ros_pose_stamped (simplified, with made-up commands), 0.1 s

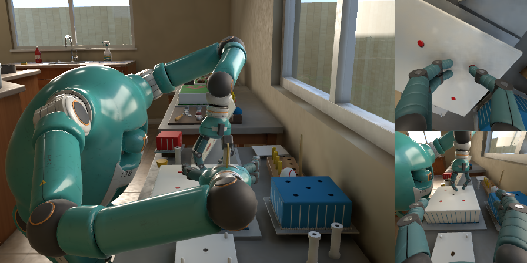R 474 -262 211, -28 95 -14, 96 28 0, 126, tips 0 -73 145, 12 72 146, -12 71 147. L 392 -14 116, -9 -7 -99, 80 59 -12, 29, tips 0 23 145, 12 -23 146, -12 -23 146. Base. Camera 623 -940 474, -27 93 -26, 96 28 -2
right_pose: {position: {x: 0.4743, y: -0.2617, z: 0.2110}, orientation: {x: -0.453, y: -0.604, z: -0.394, w: 0.524}}
right_gripper: {position: 0.1261}
right_thumb: {thumb_x: 0.0000, thumb_y: -0.0727, thumb_z: 0.1453}
right_index: {index_x: 0.0115, index_y: 0.0716, index_z: 0.1464}
right_middle: {middle_x: -0.0115, middle_y: 0.0713, middle_z: 0.1466}
left_pose: {position: {x: 0.3919, y: -0.0142, z: 0.1158}, orientation: {x: -0.450, y: -0.891, z: 0.053, w: 0.026}}
left_gripper: {position: 0.0291}
left_thumb: {thumb_x: 0.0000, thumb_y: 0.0232, thumb_z: 0.1448}
left_index: {index_x: 0.0115, index_y: -0.0227, index_z: 0.1463}
left_middle: {middle_x: -0.0115, middle_y: -0.0233, middle_z: 0.1465}
base: {forward: 0.0000, left: 0.0000, turn_left: 0.000}

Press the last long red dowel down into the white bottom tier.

right_pose: {position: {x: 0.4748, y: -0.2616, z: 0.2104}, orientation: {x: -0.453, y: -0.604, z: -0.394, w: 0.524}}
right_thumb: {thumb_x: 0.0000, thumb_y: -0.0728, thumb_z: 0.1450}
right_index: {index_x: 0.0115, index_y: 0.0710, index_z: 0.1464}
right_middle: {middle_x: -0.0115, middle_y: 0.0717, middle_z: 0.1464}
left_pose: {position: {x: 0.3909, y: -0.0139, z: 0.1139}, orientation: {x: -0.451, y: -0.891, z: 0.056, w: 0.029}}
left_gripper: {position: 0.0322}
left_thumb: {thumb_x: 0.0000, thumb_y: 0.0262, thumb_z: 0.1468}
left_index: {index_x: 0.0115, index_y: -0.0226, index_z: 0.1463}
left_middle: {middle_x: -0.0115, middle_y: -0.0234, middle_z: 0.1462}
base: {forward: 0.0000, left: -0.0001, turn_left: 0.000}
